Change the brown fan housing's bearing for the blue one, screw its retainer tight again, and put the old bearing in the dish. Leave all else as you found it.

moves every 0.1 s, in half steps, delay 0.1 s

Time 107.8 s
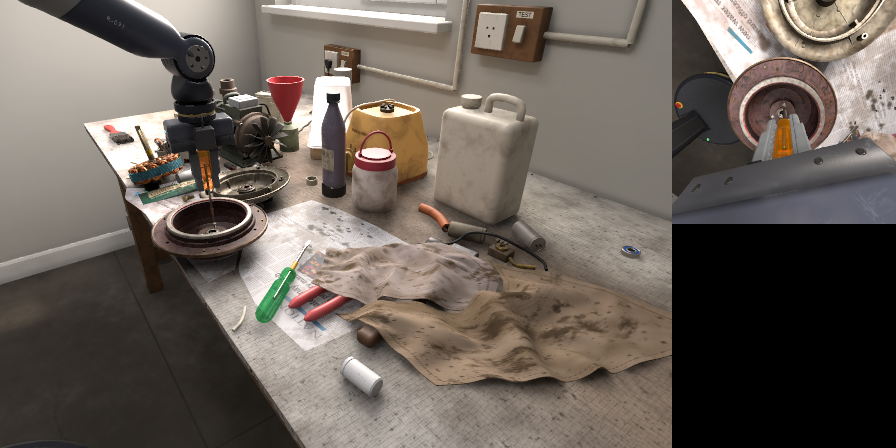C529 R441587440500600499575500567019e390477396

R496506498502378501500
R496506500501380503500
R496506500501380503500
R496506498501378503500
R497506496501378503500
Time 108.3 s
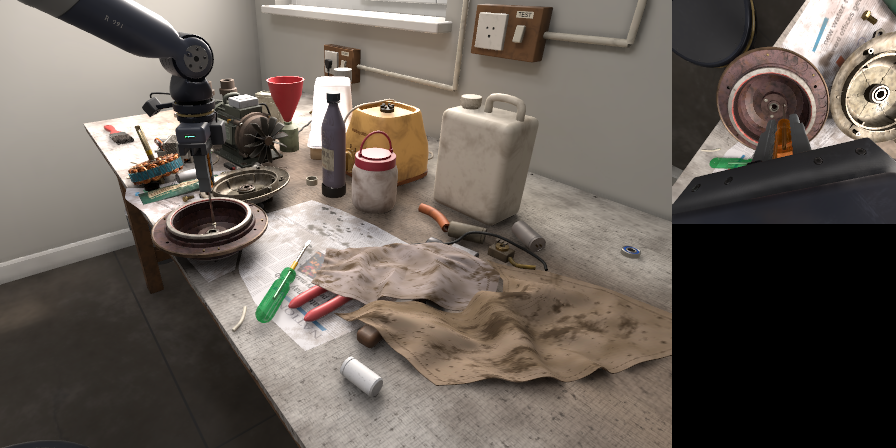C529 R441587440500600499472501596019e390477396

R497506496501380503500
R497506496502380501500
R497508496502380501500
R497506496500380500500
R498506499499378502500
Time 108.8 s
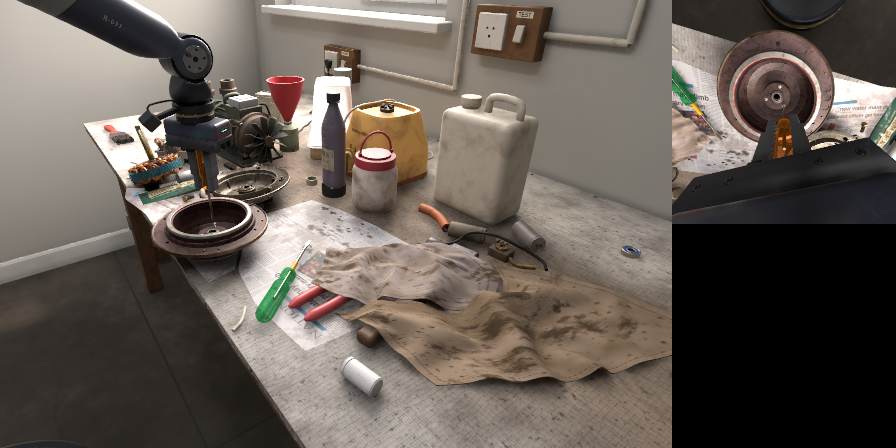C529 R441587439500600500404500528019e390476396

R498506499499380502500
R499508497501380503500
R497508496502378501500
R498506499502378501500
R498506499499380502500
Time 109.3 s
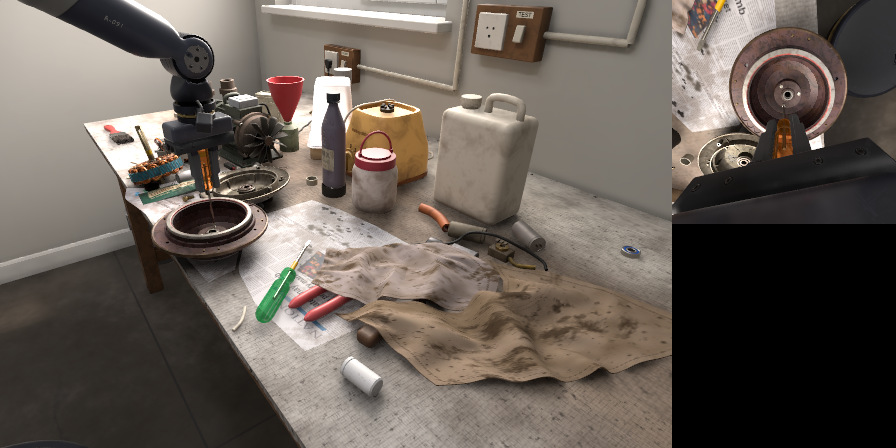C529 R441587439500600500434500425019e390477396

R498506499499378502500
R498506499501380503500
R498506499501386503500
R496506498500428500500
R496506498500474500500
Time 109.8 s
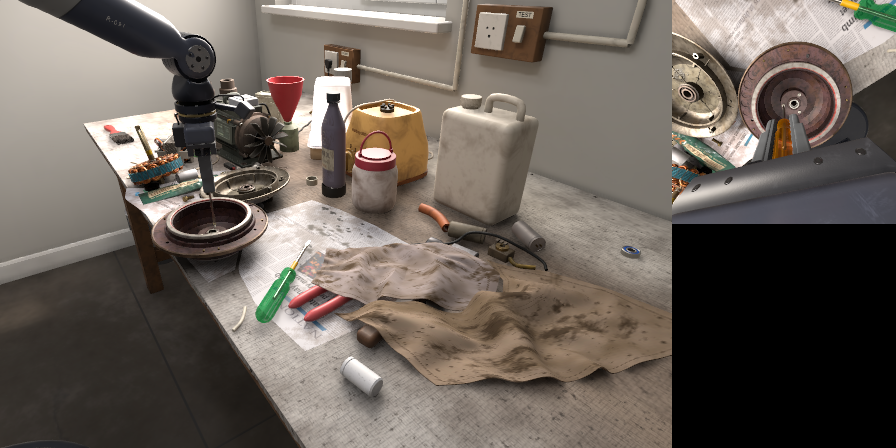C529 R442587439500600500536500407019e390477396

hold
hold
R496500498
R496496498499506502500
R496494498499548502500
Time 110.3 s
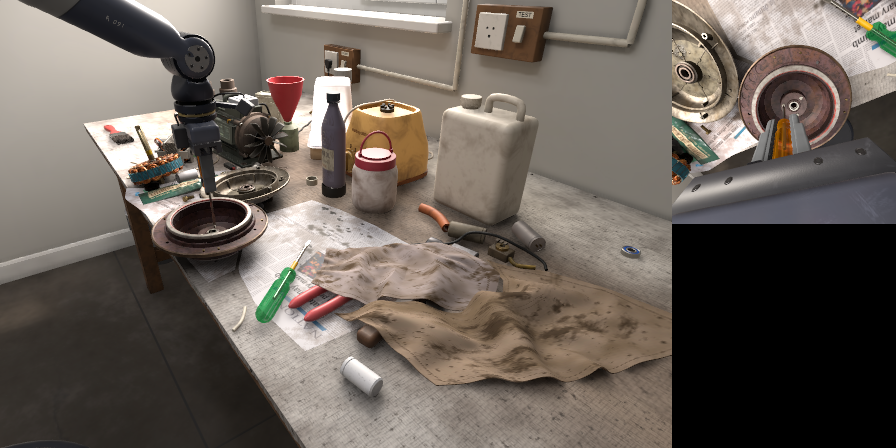C529 R441587439500600499544500410019e390477396

R497496496502592501500
R497498496501614498500
R497498496500618500500
R497498496500616500500
R499498497500616500500
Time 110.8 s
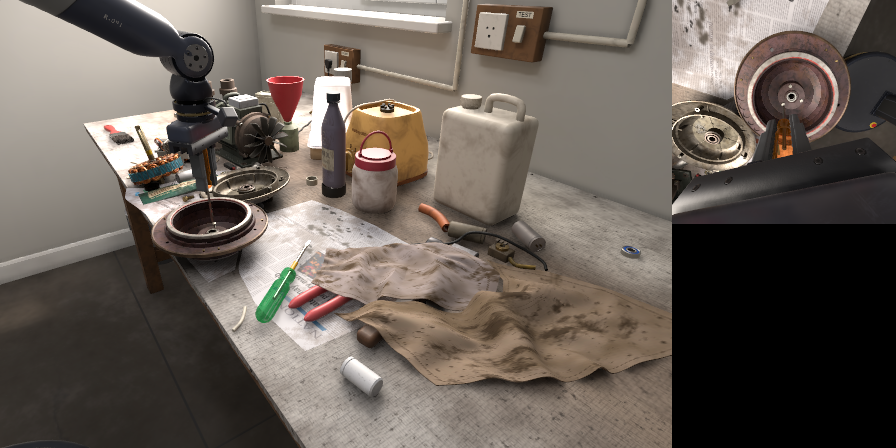C529 R441586439500600500447500415019e390476395

R498498499500618500500
R496498498499618502500
R496500498499620502500
R498500499500618500500
R497498501500618500500
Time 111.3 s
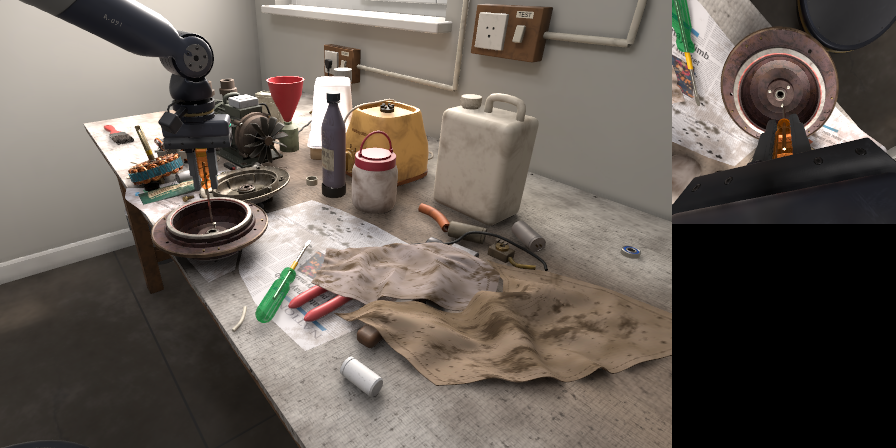C529 R441587439499600500401499510019e390476395

R497496501500618500500
R499498502498618499500
R500498500500618500500
R500500500500618500500
R501498498500618500500
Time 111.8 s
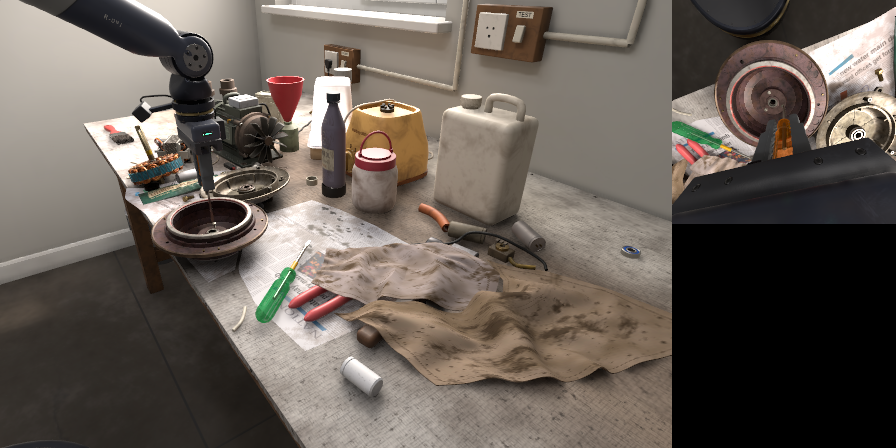C529 R441586440499600500466500594019e390476396

R500498500500616500500
R500498500500618500500
R501498498500618500500
R501498498500620500500
R501498498500618500500
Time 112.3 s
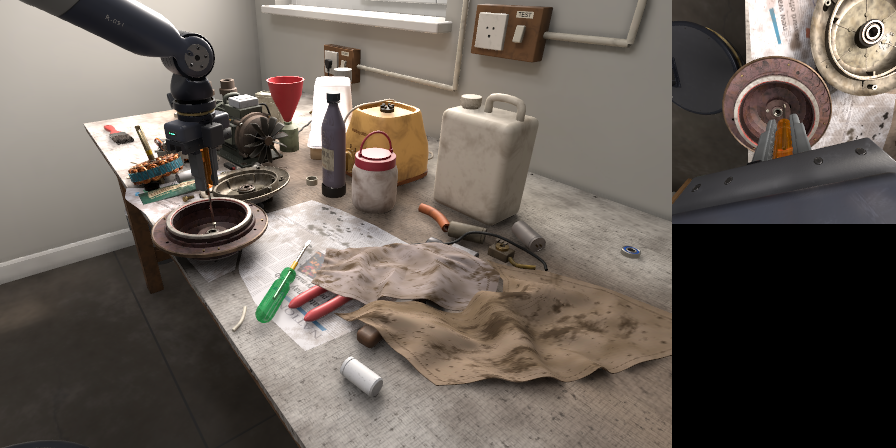C529 R441586440499600500570500571019e390477396

R502498496500616500500
R502498496498616499500
R501498498498620499500
R499498497500618500500
R500498496501608498500
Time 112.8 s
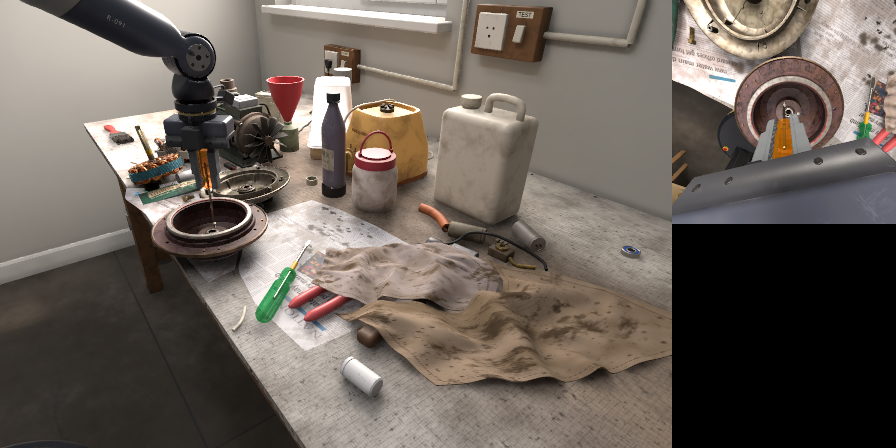C529 R441586440499600500595501468019e390477396

R500504496500568500500
R498508499500516500500
R498506499500456500500
R498506499500406500500
R497506501500384500500
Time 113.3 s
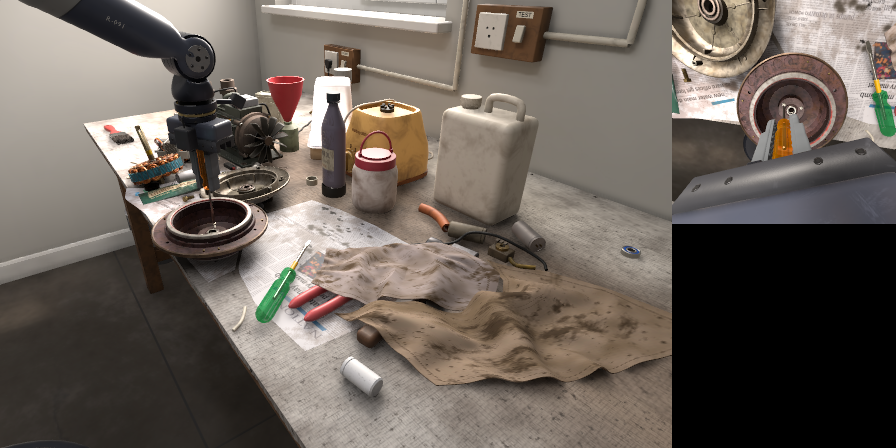C529 R441587440500600500596500473019e390477396

R497506501500380500500
R497506501502380501500
R496506500502378501500
R496506500502378501500
R496506500501380503500
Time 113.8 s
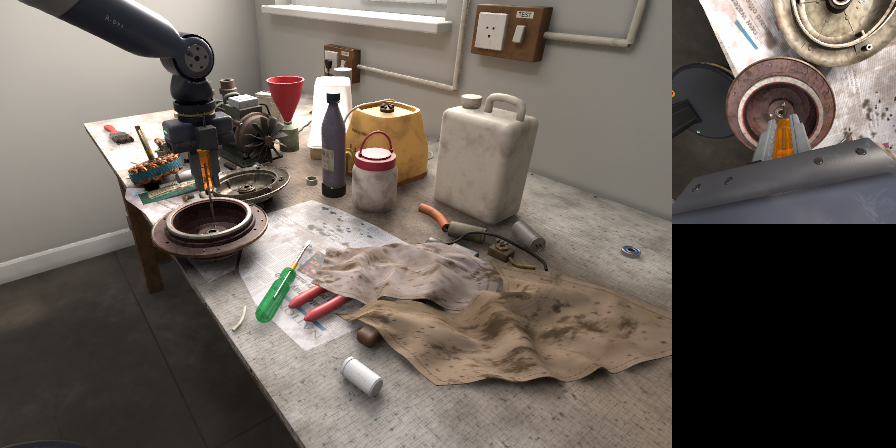C529 R441587440501600499566500575019e390477396

R496506498501378503500
R496506498501378503500
R495506497501380503500
R495506497501380503500
R495506497501378503500
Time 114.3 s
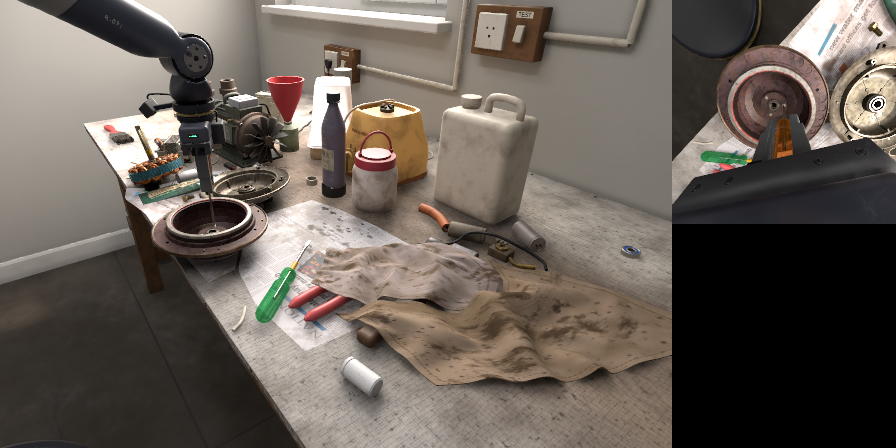C529 R441587440501600499472501596019e390477396

R497506496501378503500
R497506496501380503500
R497506496501380503500
R497506496499378502500
R497506496500380500500
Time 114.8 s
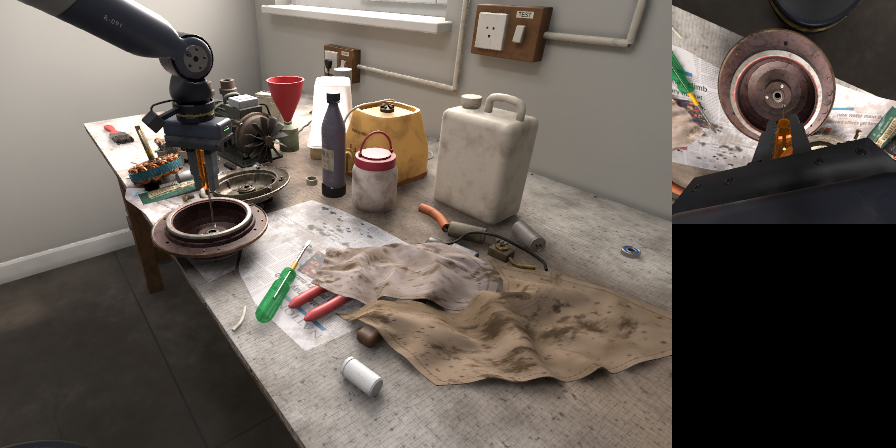C529 R441587439500600500401500516019e390476396

R497506496500380500500
R497506496499380502500
R499506497499378502500
R499506497499378502500
R498506499499380502500
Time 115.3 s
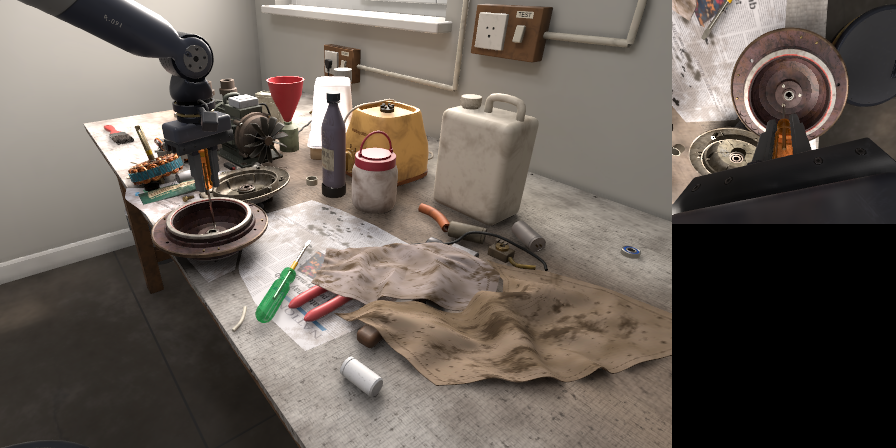C529 R441587439500600500443500418019e390476396

R496506498499380502500
R496506498501380503500
R496506498501388503500
R496506498499428502500
hold
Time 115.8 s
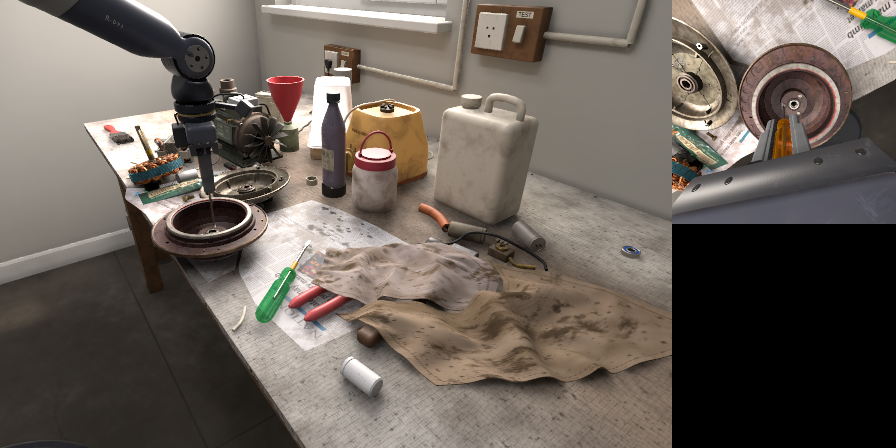C529 R442587439500600500542500409019e390477396

hold
hold
hold
R497500496
R497496496501506503500
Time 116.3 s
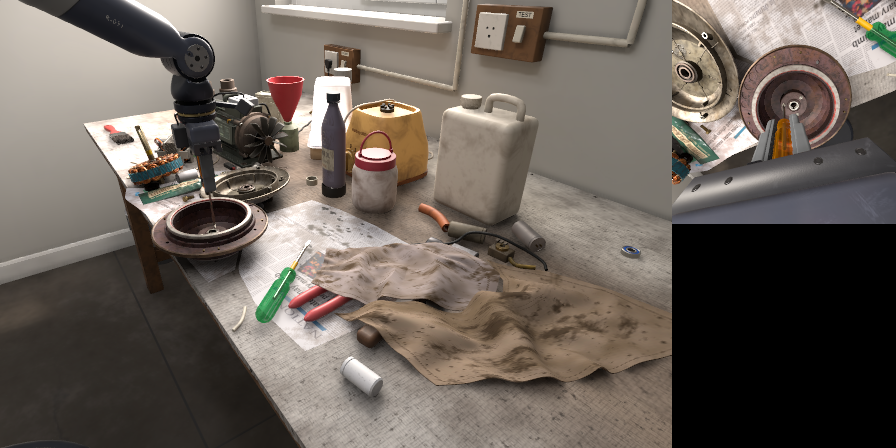C529 R442587439500600500546500411019e390477396

R497494496502548501500
R497496496500592500500
R497498496500614500500
R498500499500616500500
R498498499498618499500
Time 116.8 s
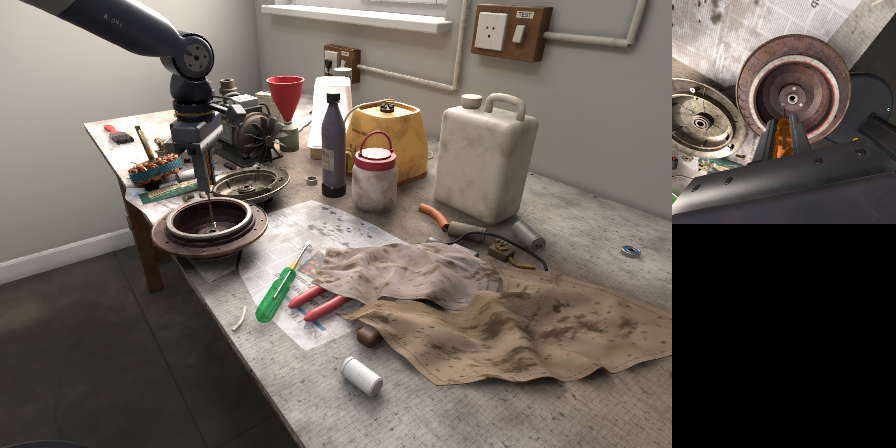C529 R441586439500600500468500405019e390476395

R496498498498618499500
R496498498500618500500
R496498498500618500500
R498498499500620500500
R498498499500618500500
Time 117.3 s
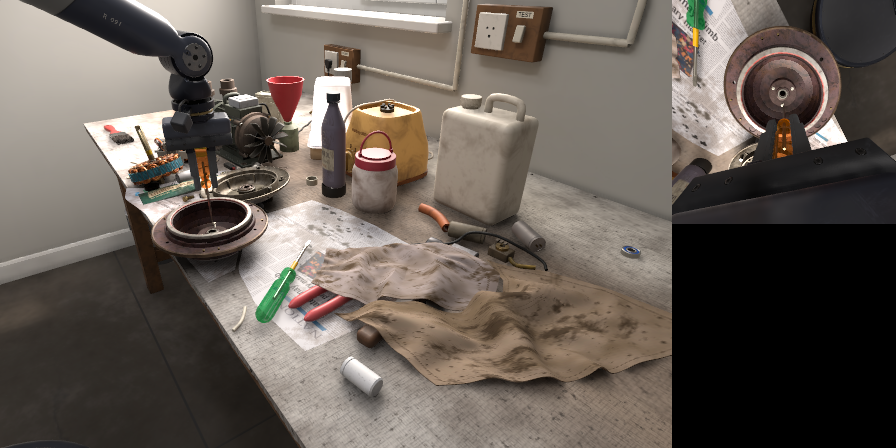C529 R440586439500600500401500488019e390476396

R498498499500618500500
R498500499500618500500
R497500501500618500500
R499498502500618500500
R500498500500618500500
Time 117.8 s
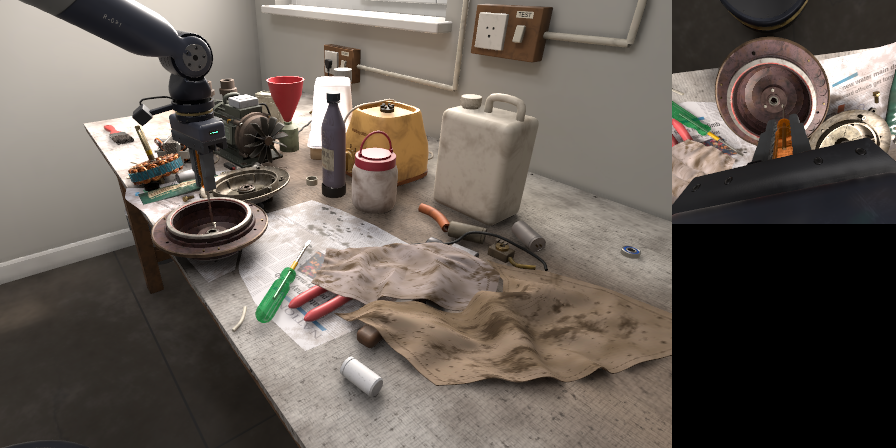C529 R440586440500600500445500584019e390476396

R501498498500620500500
R501498498500618500500
R500498500500618500500
R501498498500618500500
R501498498500618500500
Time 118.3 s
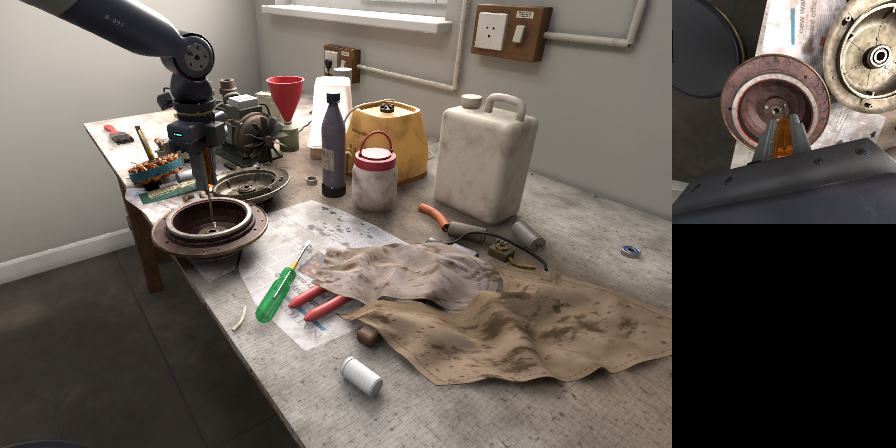C529 R441586440499600500542501591019e390477396

R501498498500618500500
R501498498498618499500
R501498498498618499500
R501498498501618498500
R502498496501618498500
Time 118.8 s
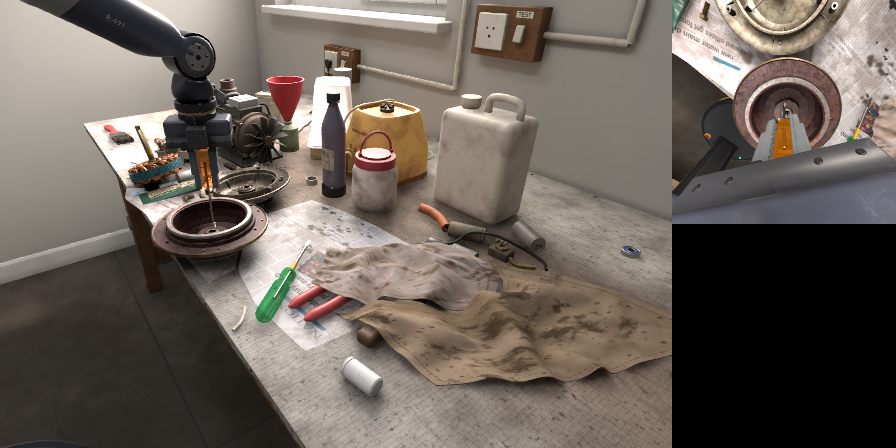C529 R441586440500600500599500490019e390477396

R500498496500608500500
R499504497500570500500
R499508497500516500500
R498506499500454500500
R498504499500406500500
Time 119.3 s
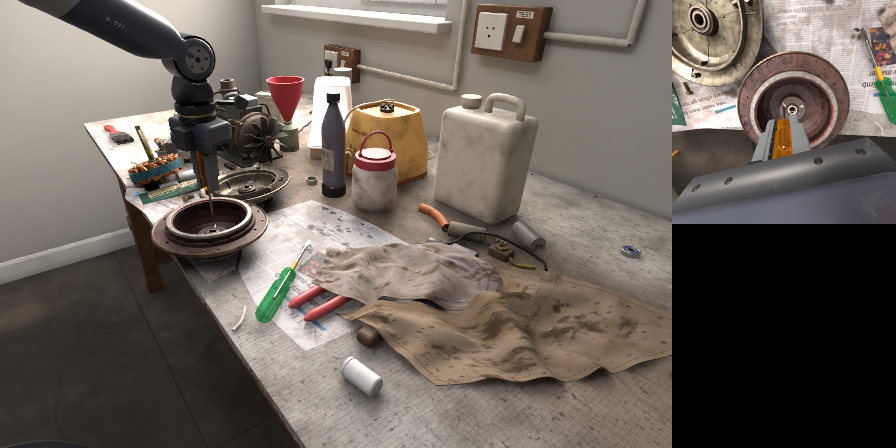C529 R441587439500600500585500447019e390477396

R497504501500386500500
R497504501500380500500
R497504501502378501500
R496504500502380501500
R496504500502380501500
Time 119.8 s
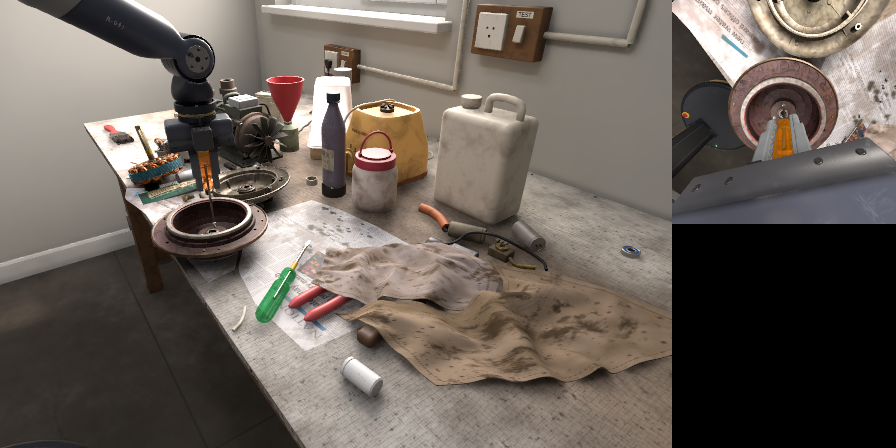C529 R441587440500600499581500558019e390477396

R496504500502378501500
R496504498501380503500
R496504498501380503500
R496504498501378503500
R495504497502380501500
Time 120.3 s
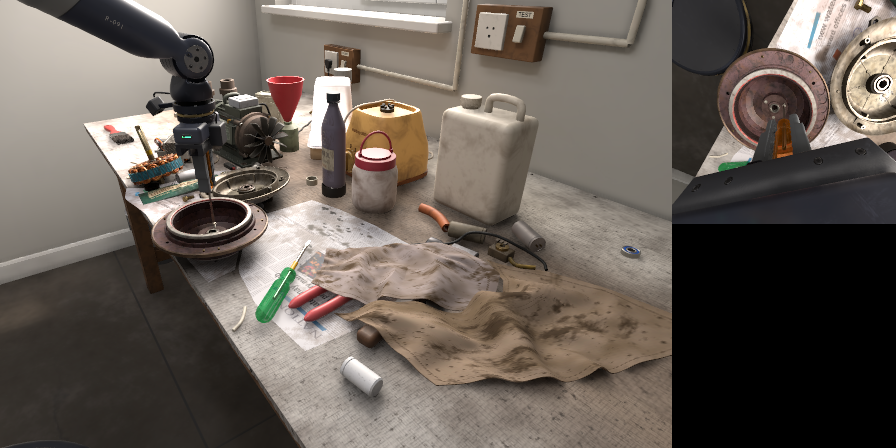C529 R441587440500600499493501600019e390477396

R495504497502380501500
R496504498501380503500
R496504498500380504500
R496504498501382503500
R495504496501380503500
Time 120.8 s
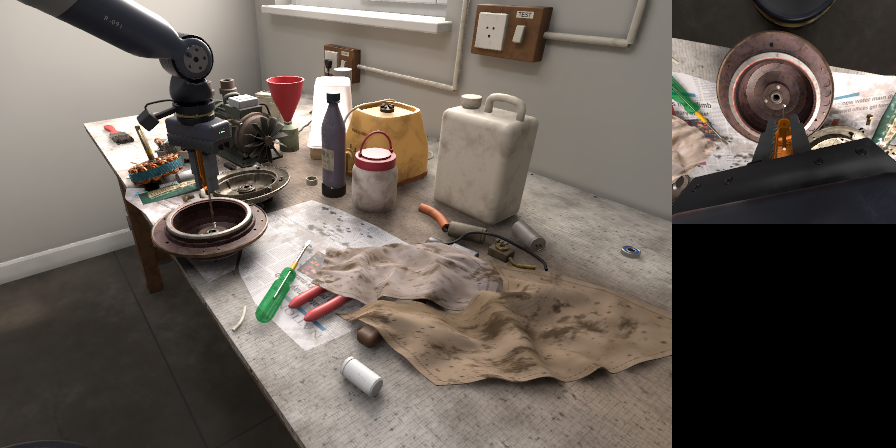C529 R441587439501600500404501528019e390476396

R497504496501378503500
R496504498499380502500
R496504498499380502500
R497504496499378502500
R497504496501380503500
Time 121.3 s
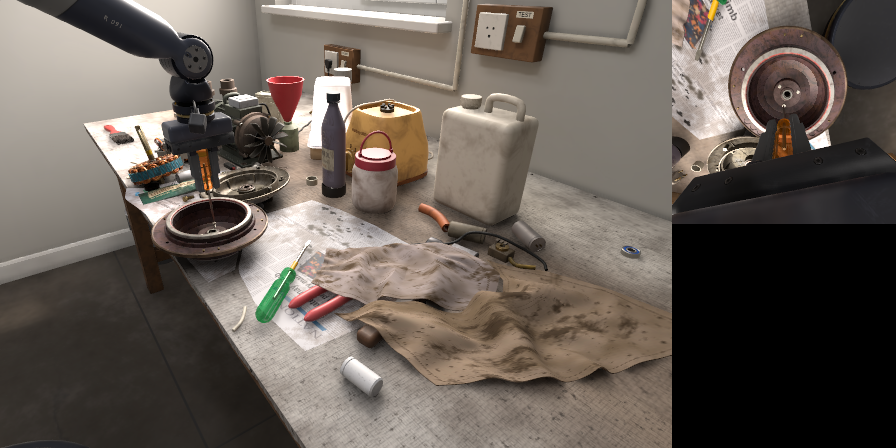C529 R441587439501600500426501433019e390476396

R497504496499380502500
R496504498499380502500
R496504498499380502500
R496504498499388502500
R496504498499428502500
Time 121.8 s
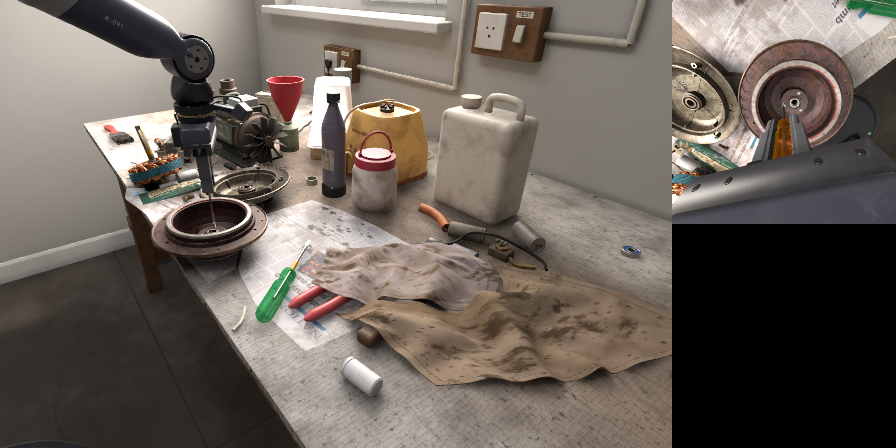C529 R441587439500600500536500407019e390477396

hold
R497504496499494502500
hold
hold
R497498496
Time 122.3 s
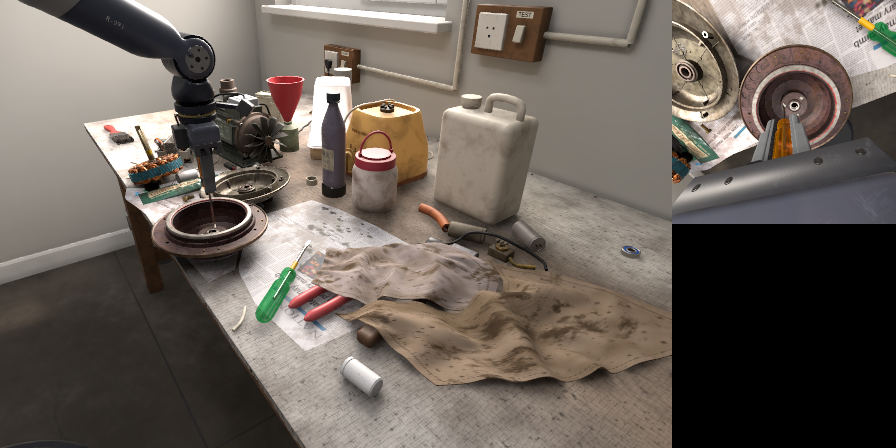C529 R442587439500600500547500412019e390477396

R497492496500508500500
R497492496500550500500
R499496497500594500500
R499498497500614500500
R497498496500616500500
